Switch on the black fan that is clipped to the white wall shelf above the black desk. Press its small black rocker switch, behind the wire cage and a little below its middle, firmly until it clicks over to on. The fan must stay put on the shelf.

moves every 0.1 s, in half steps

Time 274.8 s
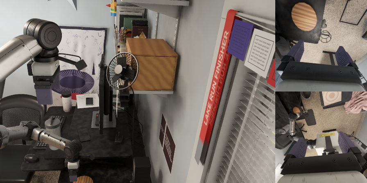C526 R438584403500600500510500401094e396579347 L426758494500600500510500401094e351710528

hold
B503500503
B512500512
B525500523
B538499534
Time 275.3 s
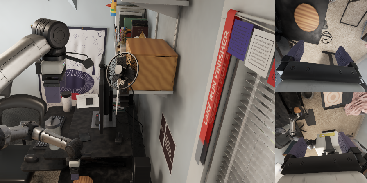C526 R444584408500600500515500401094e402579349 L427758498500600500515500401094e351710528

B548498544
B556497552
B562494557
B565491559
B564489559
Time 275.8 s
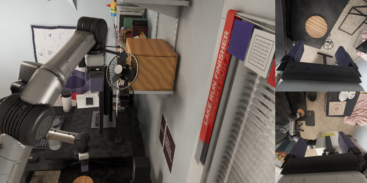C526 R469584429500600500534500406094e438579363 L435758514500600500534500406094e354710529

B561486557
B555484553
B547485546
B537487537
B526490526
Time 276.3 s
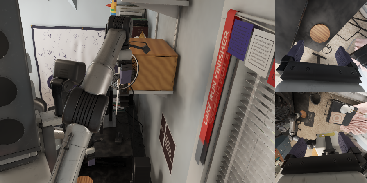C526 R488584446500600500550500413094e470579377 L440757524500600500550500413094e358710525

B515494515
hold
hold
hold
hold
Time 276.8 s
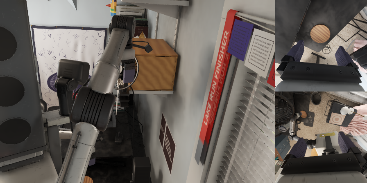C526 R489584448500600500551500414094e475579379 L440758525500600500551500414094e358710524

hold
R510506499509502496460e510496477
R520512499520504489460e523492453
R529516499527504485460e531490436
R532516502530504482460e534492431
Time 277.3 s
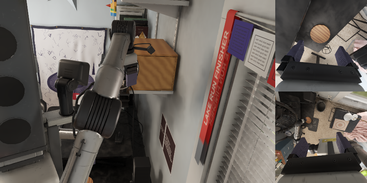C526 R494587448509599514549508413079e479578371 L440757525500600500551500414094e358710524

R533516502532504481460e536498433
R534518504532502481460e539504436
R536518505532500481460e541508442
R535518507532498479460e542512446
R533518508532496479460e545516449
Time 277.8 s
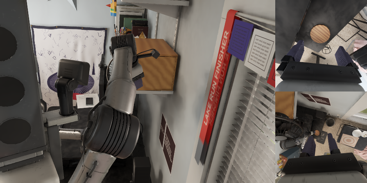C526 R503592449526587542552524418034e489579354 L440758525500600500551500414094e358710524

R532518510532496479462e546522455
R530518513532494481500e548524461
R529518515530490482500e547526467
R529516517530488480500e539524469
R528516520530488480500
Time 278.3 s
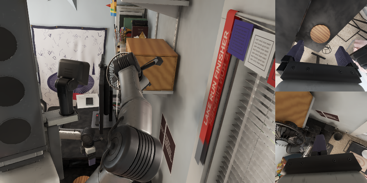C526 R511596453535568564562534430000e501585344 L440758525500600500551500414094e358710524

R523516523530486482500
R521516525528484482500
R520514528526482483500
R514512529526480483500
R512512530527480485500
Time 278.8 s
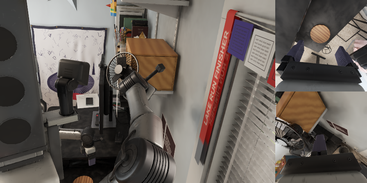C526 R516600461532540586579538452000e508591340 L440758525500600500551500414094e358710524

R511512532527478485500e521516501
R509512533525476485500
R504510532525474485500
R503510534524472488500
R501508535522472488500
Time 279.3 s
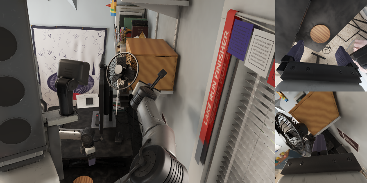C526 R518603470514516598592535481000e516598342 L440758525500600500551500414094e358710524

R499508535522472490500
R496508534520470491500
R496506534520468491500
R494504533518468491500
R494506533517468494500
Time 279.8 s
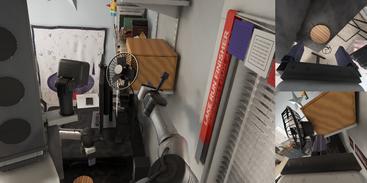C526 R516605479487498599595527513000e528611351 L440758525500600500551500414094e358710524

R494506533517466495500
R494506533516466498500
R492506531515468496500
R492504525512472497500
R494504518508480498500
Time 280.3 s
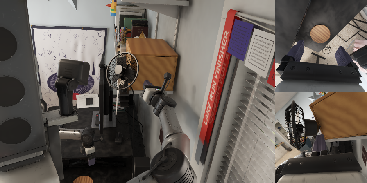C526 R515606486459487590588521543000e529616362 L440758525500600500551500414094e358710524

R498500509504490499500
hold
hold
hold
R493500535503492503500
R483502571505484505500
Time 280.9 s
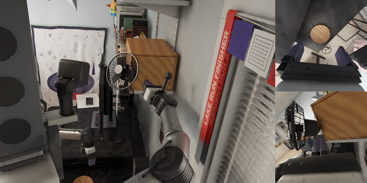C526 R514606489455485588586521547000e529617367 L440758525500600500551500414094e358710524

R475502585505482505500
R473498577505482503500
R474496565505484503500
R474494550505486503500
R480494534
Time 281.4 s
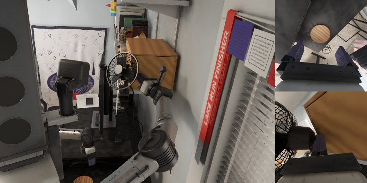C526 R507605508442480579576520561000e522621391 L440758525500600500551500414094e358710524

R486496524
R491496515
R494496508
R494496502
R493496496
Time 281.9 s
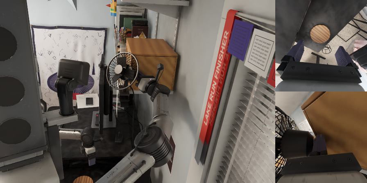C526 R505604512442479578576520562000e519621395 L440758525500600500551500414094e358710524

R494496493
R494496491
R494500493500498500500
hold
hold
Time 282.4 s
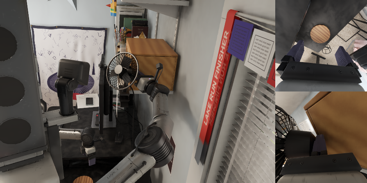C526 R504604511442479579576521562000e520621394 L440758525500600500551500414094e358710524

hold
R499502498
R505506503
R513510503
R521512486
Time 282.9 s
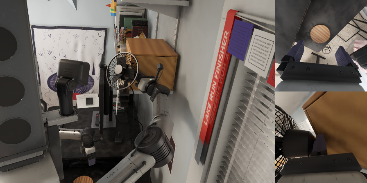C526 R505605511441479578576521562000e520622395 L440758525500600500551500414094e358710524

R530510465500502500540
R540514438495508497540
R545518418490514494540
R544518406487520491540
R540518401485522489540
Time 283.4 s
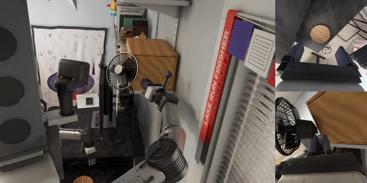C526 R514608497447484583581521555014e528618374 L440758525500600500551500414094e358710524

R533516398485522491540
R529516404486522493540
R519512421488518495540
R512506443493512498540
R506504469498504499540
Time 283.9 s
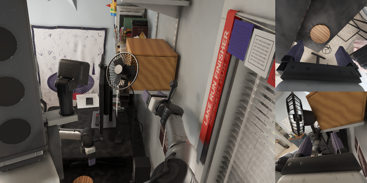C526 R521612472464498593591521535063e529613347 L440758525500600500551500414094e358710524

hold
hold
hold
hold
hold
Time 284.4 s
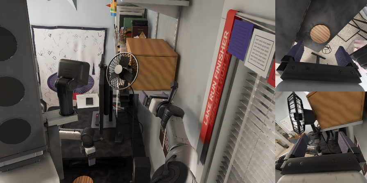C526 R522612470464498593591521535094e529613346 L440758525500600500551500414094e358710524

hold
hold
hold
hold
hold
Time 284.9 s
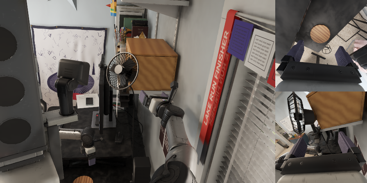C526 R522612470464498593591521535094e529613346 L440758525500600500551500414094e358710524

hold
hold
hold
hold
hold
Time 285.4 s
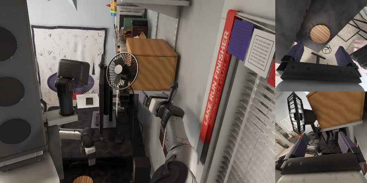C526 R522612470464498593591521536094e529613346 L440758525500600500551500414094e358710524

hold
hold
hold
hold
hold
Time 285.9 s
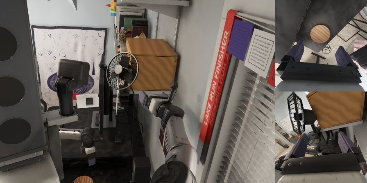C526 R522612470464498593591521536094e529613346 L440758525500600500551500414094e358710524

hold
hold
hold
hold
hold
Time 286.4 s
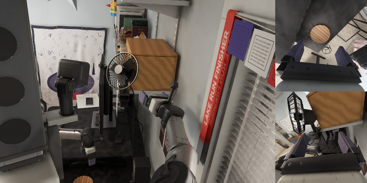C526 R522612470464498593591521535094e529613346 L440758525500600500551500414094e358710524

hold
hold
hold
hold
hold
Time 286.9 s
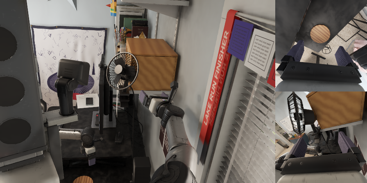C526 R522612470464498593591521535094e529613346 L440758525500600500551500414094e358710524

hold
hold
hold
hold
hold
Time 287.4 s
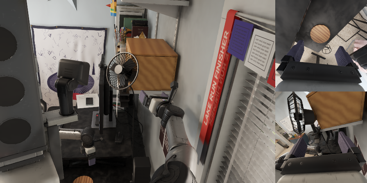C526 R522612470464498593591521535094e529613346 L440758525500600500551500414094e358710524

done
